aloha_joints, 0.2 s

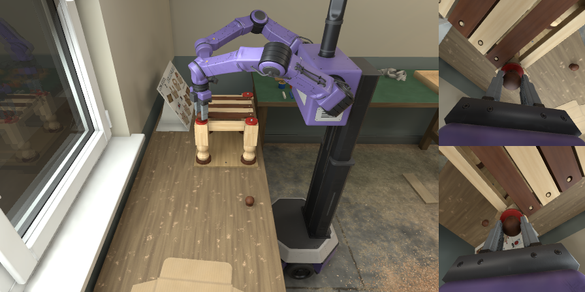R joints 122 27 52 82 96 89 -136, 571 -164 267, 0 0 -100, 49 87 0, 37. L joints 128 11 41 77 -18 -80 101, 571 95 269, 1 0 -100, -62 78 0, 37. Torso joints 828. Base. Camera 472 1174 897, 2 -80 -60, -100 -2 0
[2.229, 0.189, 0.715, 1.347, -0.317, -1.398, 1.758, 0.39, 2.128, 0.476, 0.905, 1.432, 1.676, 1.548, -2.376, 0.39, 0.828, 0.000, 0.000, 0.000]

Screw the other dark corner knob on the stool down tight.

[2.164, 0.255, 0.831, 1.347, -0.422, -1.466, 1.291, 0.29, 2.134, 0.471, 0.894, 1.432, 1.687, 1.541, -1.817, 0.29, 0.828, 0.000, 0.000, 0.001]
